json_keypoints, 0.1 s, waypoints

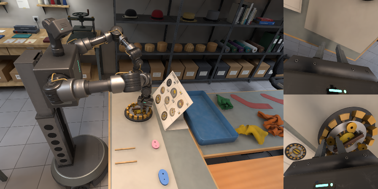R 580 -128 74, 0 0 -100, -89 45 0, 32. L 569 180 126, 0 0 -100, -99 -17 0, 35. Base. Camera 328 -964 904, 20 77 -61, 98 -20 7
{"right": {"points": [580.3, -127.3, 193.7, 603.3, -139.4, 73.8, 557.1, -116.1, 73.7]}, "left": {"points": [569.5, 179.6, 246.4, 542.2, 174.9, 126.5, 596.5, 184.3, 126.4]}, "base": [0.0, 0.0, 0.000]}

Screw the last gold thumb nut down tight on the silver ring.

{"right": {"points": [579.9, -127.1, 194.3, 604.8, -120.4, 74.3, 555.1, -134.6, 74.4]}, "left": {"points": [569.0, 179.5, 246.4, 541.6, 174.8, 126.4, 595.9, 184.5, 126.3]}, "base": [0.2, 0.0, 0.000]}
